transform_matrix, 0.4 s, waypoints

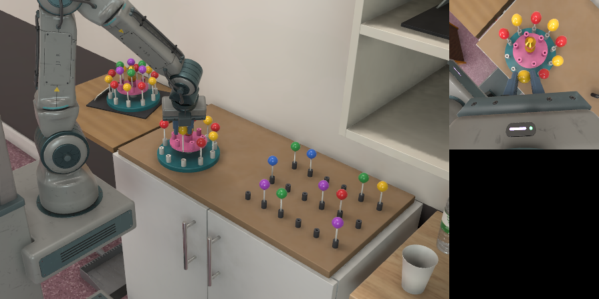R 379 -82 155, 25 36 -90, 78 -63 -3, 25. Base. Camera -565 -1136 976, 61 58 -53, 69 -72 1
matrix: 0.573 0.779 0.254 0.379 0.693 -0.627 0.356 -0.082 0.436 -0.027 -0.899 0.155; gripper: 0.025
base: 0.000 0.000 0.000

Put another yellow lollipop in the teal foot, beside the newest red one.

matrix: 0.572 0.778 0.259 0.377 0.698 -0.628 0.345 -0.084 0.431 -0.016 -0.902 0.147; gripper: 0.021
